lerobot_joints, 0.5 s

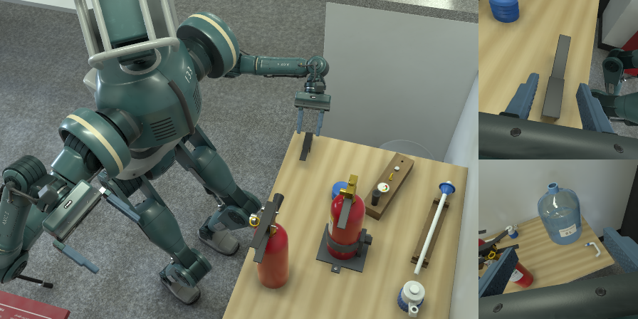R joints 0 72 66 136 90 -93 -152, 335 -381 487, 89 10 -44, 10 -99 -2, 110. L joints -25 28 36 108 -89 93 -80, 297 347 65, 33 -75 -58, -91 -41 0, 49. Torso joints 347. Base. Camera 860 -541 1321, -43 43 -80, 78 62 -9
{"right_j1.pos": -0.4, "right_j2.pos": 71.7, "right_j3.pos": 66.2, "right_j4.pos": 135.8, "right_j5.pos": 90.3, "right_j6.pos": -93.4, "right_j7.pos": -152.2, "right_grip.pos": 100, "left_j1.pos": -24.7, "left_j2.pos": 27.9, "left_j3.pos": 36.1, "left_j4.pos": 107.9, "left_j5.pos": -88.6, "left_j6.pos": 92.9, "left_j7.pos": -80.1, "left_grip.pos": 45, "t1.pos": 347.3, "forward.pos": 0.0, "left.pos": 0.0, "turn_left.pos": 0.0}

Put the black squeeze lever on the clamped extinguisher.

{"right_j1.pos": -0.4, "right_j2.pos": 71.6, "right_j3.pos": 66.2, "right_j4.pos": 135.9, "right_j5.pos": 90.3, "right_j6.pos": -93.5, "right_j7.pos": -152.2, "right_grip.pos": 100, "left_j1.pos": -22.6, "left_j2.pos": 25.8, "left_j3.pos": 31.8, "left_j4.pos": 102.6, "left_j5.pos": -92.2, "left_j6.pos": 91.0, "left_j7.pos": -85.5, "left_grip.pos": 37, "t1.pos": 347.7, "forward.pos": -0.1, "left.pos": 0.1, "turn_left.pos": 0.0}
